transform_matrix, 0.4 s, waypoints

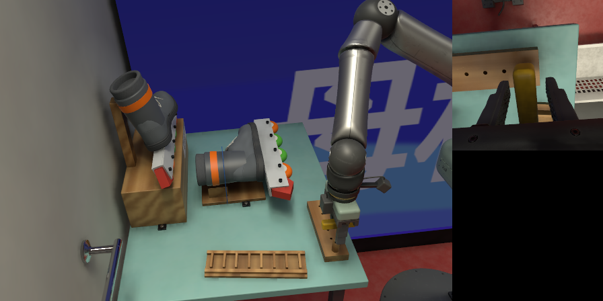R 484 139 89, 0 0 -100, 2 100 0, 42. Base. Camera 750 792 833, -2 -81 -58, -99 8 -7
matrix: -1.000 0.015 0.002 0.484 0.015 1.000 -0.002 0.139 -0.002 -0.002 -1.000 0.089; gripper: 0.042
base: 0.000 0.000 0.000

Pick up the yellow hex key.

matrix: -1.000 0.024 0.002 0.484 0.024 1.000 -0.002 0.139 -0.002 -0.002 -1.000 0.090; gripper: 0.007
